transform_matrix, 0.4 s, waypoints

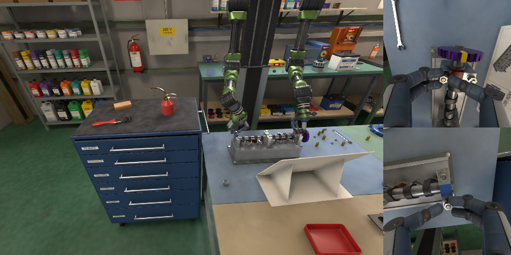R 484 -265 157, -1 -1 -100, -6 -100 1, 10, tips 0 -15 127, 12 11 129, -12 14 130. L 491 105 156, 0 0 -100, 100 -1 0, 7, tips 0 9 130, 12 -15 131, -12 -15 131. Base. Camera 1364 -581 802, -83 4 -56, 6 100 -2
right matrix: 0.998 -0.060 -0.008 0.484 -0.060 -0.998 -0.010 -0.265 -0.008 0.010 -1.000 0.157; gripper: 0.010; thumb: 0.000 -0.015 0.127; index: 0.012 0.011 0.129; middle: -0.012 0.014 0.130
left matrix: 0.006 1.000 -0.002 0.491 1.000 -0.006 -0.002 0.105 -0.002 -0.002 -1.000 0.156; gripper: 0.007; thumb: 0.000 0.009 0.130; index: 0.012 -0.015 0.131; middle: -0.012 -0.015 0.131
base: 0.000 0.000 0.000

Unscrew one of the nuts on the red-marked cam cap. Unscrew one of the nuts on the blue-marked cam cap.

right matrix: 0.517 -0.856 -0.001 0.487 -0.856 -0.517 -0.006 -0.267 0.004 0.004 -1.000 0.157; gripper: 0.009; thumb: 0.000 -0.013 0.129; index: 0.012 0.010 0.131; middle: -0.012 0.012 0.131
left matrix: -0.719 0.695 -0.004 0.490 0.695 0.719 -0.007 0.109 -0.002 -0.008 -1.000 0.157; gripper: 0.000; thumb: 0.000 0.002 0.123; index: 0.012 -0.005 0.127; middle: -0.012 -0.006 0.127
